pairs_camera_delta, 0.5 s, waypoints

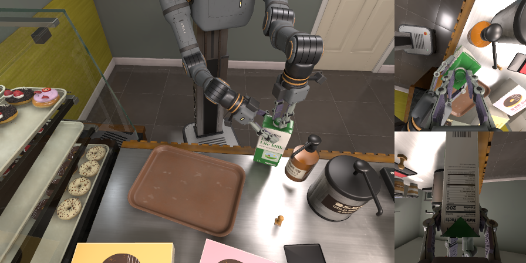R 251 -2 763, 83 54 17, 34 -72 60, 59. L 253 -40 717, 2 65 76, 34 71 -61, 26. Camera 1687, -2 -65 -76

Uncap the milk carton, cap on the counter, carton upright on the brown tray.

R: position x=+0 y=-2 z=-1 rotation rx=-0.4 ry=+0.2 rz=-0.2 grip=-10 | L: position x=+0 y=-1 z=-1 rotation rx=-1.4 ry=-43.8 rz=-51.9 grip=-10
